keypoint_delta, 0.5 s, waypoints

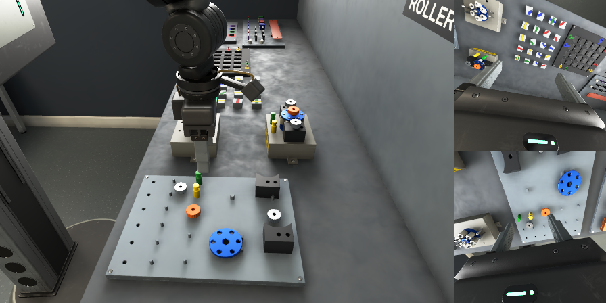R -45 326 416, 0 100 1, -2 1 -100, 69. L -13 117 874, 0 100 0, -3 0 100, 110. Base. Camera 449, -1 62 79, 100 2 0

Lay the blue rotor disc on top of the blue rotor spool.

R531559398503500497498499497 L500500501499500500499500500 B500500500
